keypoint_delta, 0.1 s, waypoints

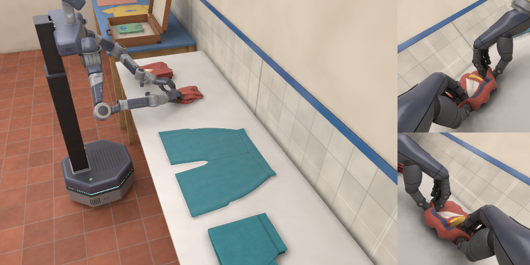R -121 1203 1873, 38 82 44, 53 -58 62, 6, tips 16 40 121, 21 59 124, 4 62 125, -13 59 122, -28 61 110. L -164 1205 1966, 57 82 -11, -80 58 16, 4, tips 16 -41 121, 21 -60 124, 4 -61 124, -13 -58 122, -28 -60 109. Base. Camera 1226, 1 62 79, 100 -1 0

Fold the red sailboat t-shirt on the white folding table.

R501502500502496503496503496t500507498i500494499m500497499r500498500l500500500 L500500500503498499496503501t500494498i499506498m500503499r500500500l500500500 B500499500
